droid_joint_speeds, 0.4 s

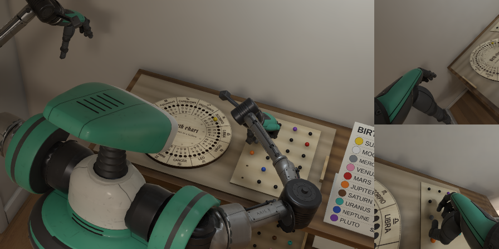R joints 89 37 -83 93 45 -81 77, 625 -133 37, 0 1 -100, 95 -31 0, 12, tips 17 27 107, 18 66 108, 6 44 74, -10 41 66, -22 39 60. L joints 100 93 -53 116 91 -88 23, 431 397 286, 0 1 -100, -100 0 0, 96, tips 15 12 123, 21 -106 124, 4 -106 125, -13 -107 122, -28 -104 102. Torso joints 189. Base. Camera -614 -561 1414, 61 33 -72, 53 -85 5

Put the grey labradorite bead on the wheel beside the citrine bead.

[-0.02, 0.00, -0.01, -0.01, -0.02, 0.02, 0.01, 0.87, 0.000, 0.000, 0.000, 0.000, 0.000, 0.000, 0.000, 0.000, 0.000, 0.000, 0.000, 0.000, 0.000, 0.000, 0.000, 0.00, 0.00, 0.00, 0.00, 0.00, 0.00, 0.00, 0.00, 0.000, 0.000, 0.000, 0.000, 0.000, 0.000, 0.000, 0.000, 0.000, 0.000, 0.000, 0.000, 0.000, 0.000, 0.000, 0.000, 0.000, 0.000, 0.000]
